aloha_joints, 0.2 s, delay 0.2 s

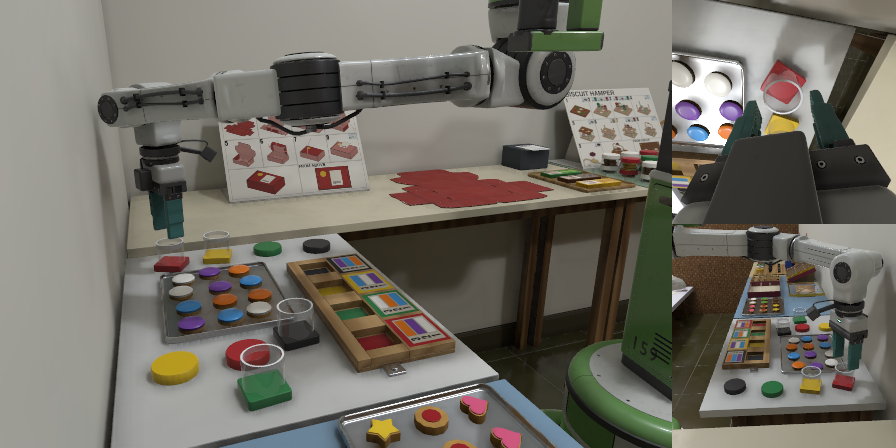R joints -14 88 95 53 -91 -84 -67, 935 -177 80, 0 0 -100, 46 -89 0, 59. Torso joints 334. Base. Camera 811 800 372, -19 -94 -30, -98 20 -1
[-0.242, 1.529, 1.663, 0.933, -1.590, -1.469, -1.169, 0.63, 0.334, 0.000, 0.000, 0.000]

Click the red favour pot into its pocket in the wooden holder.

[-0.240, 1.485, 1.670, 0.921, -1.560, -1.437, -1.171, 0.63, 0.334, 0.000, 0.000, 0.000]
